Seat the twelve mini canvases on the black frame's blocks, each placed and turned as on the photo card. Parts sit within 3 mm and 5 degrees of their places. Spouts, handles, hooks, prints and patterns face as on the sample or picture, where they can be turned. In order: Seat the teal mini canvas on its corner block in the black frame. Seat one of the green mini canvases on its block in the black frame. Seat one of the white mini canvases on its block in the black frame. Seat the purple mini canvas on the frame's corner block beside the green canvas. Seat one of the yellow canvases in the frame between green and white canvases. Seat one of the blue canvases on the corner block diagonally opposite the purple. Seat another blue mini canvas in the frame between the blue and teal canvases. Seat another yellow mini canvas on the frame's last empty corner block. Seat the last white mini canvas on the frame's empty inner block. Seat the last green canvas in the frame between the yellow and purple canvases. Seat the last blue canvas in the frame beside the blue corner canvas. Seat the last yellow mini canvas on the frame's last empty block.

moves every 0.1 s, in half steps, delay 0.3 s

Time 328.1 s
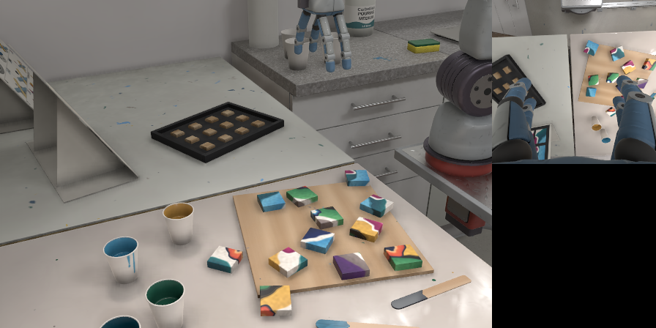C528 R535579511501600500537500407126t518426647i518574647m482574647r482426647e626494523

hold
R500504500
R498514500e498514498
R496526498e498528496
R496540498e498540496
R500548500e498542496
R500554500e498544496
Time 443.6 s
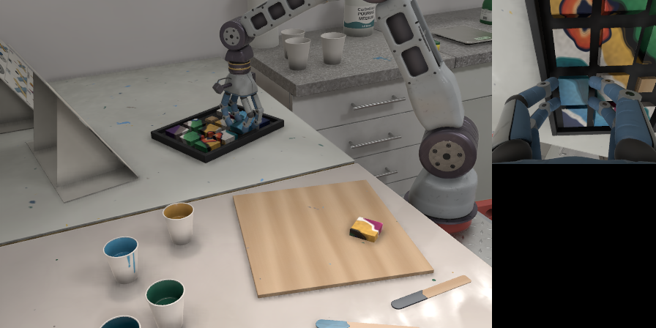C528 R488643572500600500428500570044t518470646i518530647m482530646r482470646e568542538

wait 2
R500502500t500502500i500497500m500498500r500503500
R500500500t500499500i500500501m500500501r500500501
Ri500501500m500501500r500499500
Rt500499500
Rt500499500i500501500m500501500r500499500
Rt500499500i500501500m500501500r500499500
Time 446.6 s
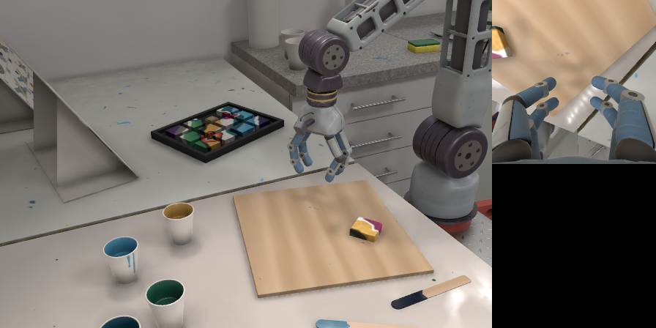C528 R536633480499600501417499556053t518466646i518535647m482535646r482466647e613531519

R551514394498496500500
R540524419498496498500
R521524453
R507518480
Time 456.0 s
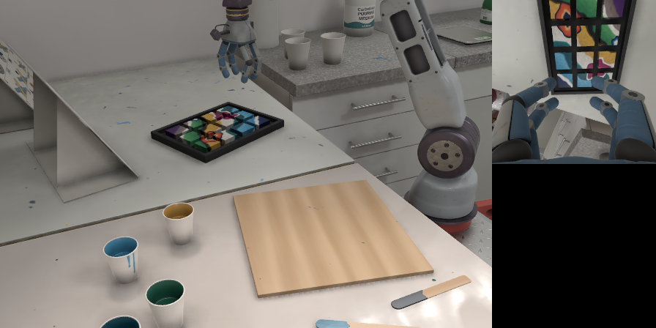C528 R492609580499600500428499569052t518466646i518534646m482534646r482466646e576539538

R506500496
hold
hold
hold
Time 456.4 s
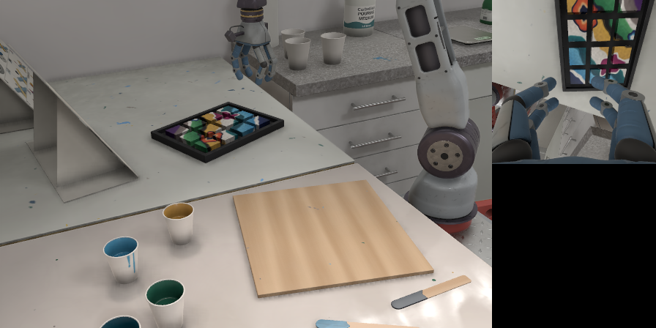C528 R497610577500600500428500569052t518466646i518534646m482534646r482466646e582537535

hold
hold
hold
hold
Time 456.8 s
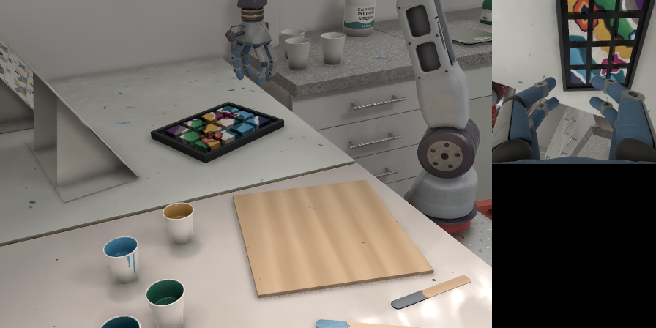C528 R497610577500600500428500569052t518466646i518534646m482534646r482466646e581537535

hold
hold
hold
hold
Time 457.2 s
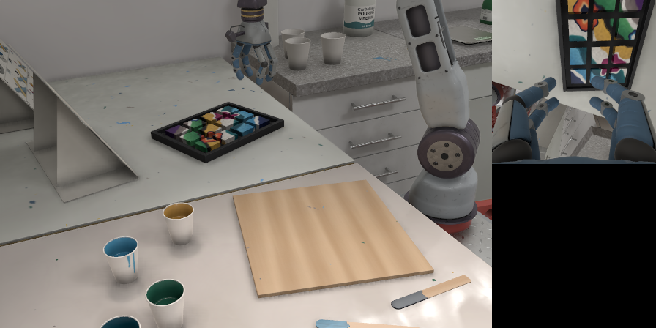C528 R497610577500600500428500569052t518466646i518534646m482534646r482466646e581537535

done
